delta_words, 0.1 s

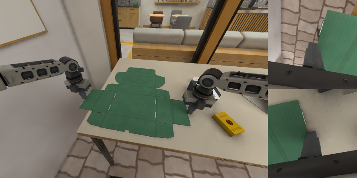R 284 431 296, 1 100 0, 98 -1 -18, 0. L -290 433 400, -1 100 0, 98 1 -18, 0. Base. Head 5 43. Camera 443, 0 68 73, 100 0 0

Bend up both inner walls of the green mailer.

R left 6 up 5 away 1 tipleft 1 L right 4 up 6 tipright 1 B500500500 E500500
